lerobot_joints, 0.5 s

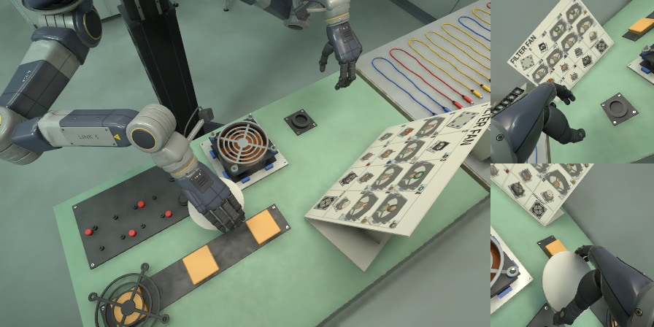R joints 37 83 -81 91 62 -68 35, 574 -105 104, 1 0 -100, 94 34 0, 96, tips 15 -24 116, 22 117 118, 4 117 120, -12 114 118, -29 105 102. L joints 77 58 -52 118 59 -99 15, 423 349 146, 1 0 -100, -100 0 -1, 62, tips 15 -8 124, 23 -85 125, 6 -85 125, -10 -40 66, -22 -39 60. Torso joints 549. Base. Camera 785 -153 680, -40 24 -88, 51 86 0
{"right_j1.pos": 37.2, "right_j2.pos": 82.5, "right_j3.pos": -81.0, "right_j4.pos": 91.0, "right_j5.pos": 61.6, "right_j6.pos": -67.8, "right_j7.pos": 35.3, "right_grip.pos": 100, "right_thumb_x.pos": 15.1, "right_thumb_y.pos": -23.8, "right_thumb_z.pos": 116.4, "right_index_x.pos": 21.5, "right_index_y.pos": 117.4, "right_index_z.pos": 118.0, "right_middle_x.pos": 4.4, "right_middle_y.pos": 117.4, "right_middle_z.pos": 120.4, "right_ring_x.pos": -11.9, "right_ring_y.pos": 113.8, "right_ring_z.pos": 118.3, "right_little_x.pos": -28.5, "right_little_y.pos": 105.4, "right_little_z.pos": 101.6, "left_j1.pos": 77.3, "left_j2.pos": 58.1, "left_j3.pos": -51.5, "left_j4.pos": 117.5, "left_j5.pos": 58.7, "left_j6.pos": -99.4, "left_j7.pos": 14.6, "left_grip.pos": 64, "left_thumb_x.pos": 14.9, "left_thumb_y.pos": -8.3, "left_thumb_z.pos": 124.4, "left_index_x.pos": 23.4, "left_index_y.pos": -85.1, "left_index_z.pos": 125.4, "left_middle_x.pos": 5.8, "left_middle_y.pos": -84.9, "left_middle_z.pos": 125.5, "left_ring_x.pos": -10.2, "left_ring_y.pos": -40.5, "left_ring_z.pos": 66.0, "left_little_x.pos": -21.7, "left_little_y.pos": -38.9, "left_little_z.pos": 59.8, "t1.pos": 549.4, "forward.pos": 0.0, "left.pos": 0.0, "turn_left.pos": 0.0}

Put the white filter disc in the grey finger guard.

{"right_j1.pos": 25.8, "right_j2.pos": 83.4, "right_j3.pos": -82.8, "right_j4.pos": 103.4, "right_j5.pos": 53.9, "right_j6.pos": -77.9, "right_j7.pos": 57.9, "right_grip.pos": 100, "right_thumb_x.pos": 13.2, "right_thumb_y.pos": -21.7, "right_thumb_z.pos": 116.8, "right_index_x.pos": 20.7, "right_index_y.pos": 112.3, "right_index_z.pos": 120.2, "right_middle_x.pos": 5.0, "right_middle_y.pos": 112.1, "right_middle_z.pos": 122.1, "right_ring_x.pos": -12.1, "right_ring_y.pos": 110.6, "right_ring_z.pos": 119.9, "right_little_x.pos": -28.5, "right_little_y.pos": 105.6, "right_little_z.pos": 101.7, "left_j1.pos": 77.3, "left_j2.pos": 58.2, "left_j3.pos": -51.5, "left_j4.pos": 117.5, "left_j5.pos": 58.7, "left_j6.pos": -99.5, "left_j7.pos": 14.6, "left_grip.pos": 64, "left_thumb_x.pos": 15.0, "left_thumb_y.pos": -8.3, "left_thumb_z.pos": 124.4, "left_index_x.pos": 23.4, "left_index_y.pos": -85.0, "left_index_z.pos": 125.5, "left_middle_x.pos": 5.8, "left_middle_y.pos": -85.1, "left_middle_z.pos": 125.5, "left_ring_x.pos": -10.3, "left_ring_y.pos": -40.4, "left_ring_z.pos": 65.9, "left_little_x.pos": -21.6, "left_little_y.pos": -39.2, "left_little_z.pos": 59.2, "t1.pos": 549.2, "forward.pos": -0.1, "left.pos": 0.0, "turn_left.pos": 0.0}
